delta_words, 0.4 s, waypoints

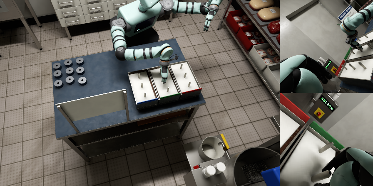R 161 1127 752, -3 100 2, -7 2 -100, 14, tips 13 21 105, 13 57 105, 5 37 59. L 439 959 1050, -13 90 -42, 29 44 85, 24, tips 12 -21 105, 18 -57 105, 4 -57 105. Base. Camera 2075, 0 87 50, 100 0 0

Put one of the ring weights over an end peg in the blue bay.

R up 3 open 1t500500500i500500500m500500503 Lt500499500i500500500m500500500 B500500500
